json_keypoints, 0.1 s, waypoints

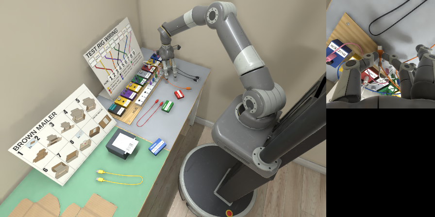R 703 -195 856, -1 -2 -100, -85 52 0, 7, tips 0 -18 175, 30 101 173, 0 13 177, -30 100 174. Base. Camera 63 595 1777, 37 -44 -82, -76 -65 0
{"arm": {"points": [704.1, -192.6, 975.7, 714.8, -201.5, 855.8, 691.8, -187.6, 855.7], "thumb": [0.0, -17.6, 175.4], "index": [30.3, 101.0, 173.1], "middle": [0.0, 12.5, 177.2], "ring": [-30.3, 100.0, 173.9]}, "base": [0.0, 0.0, 0.000]}

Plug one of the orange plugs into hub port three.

{"arm": {"points": [714.5, -173.1, 962.6, 709.7, -200.6, 845.4, 692.6, -190.2, 845.4], "thumb": [0.0, -13.3, 174.1], "index": [30.3, 100.9, 173.1], "middle": [0.0, 7.8, 176.3], "ring": [-30.3, 100.5, 173.7]}, "base": [-0.1, 0.0, 0.001]}
